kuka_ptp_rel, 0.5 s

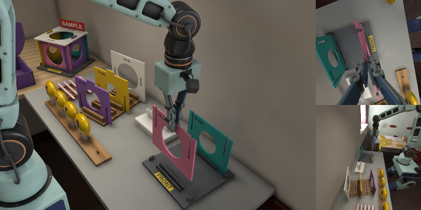R joints 12 6 -14 109 2 65 70, 396 -168 237, 0 1 -100, -99 11 0, 4. Torso joints 316. Base. Camera -40 -575 718, 55 60 -58, 74 -67 2

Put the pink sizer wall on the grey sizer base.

PTP_REL {A1 0.23, A2 2.44, A3 -0.02, A4 3.44, A5 0.81, A6 -5.79, A7 -0.78}
GRIP(0.0)
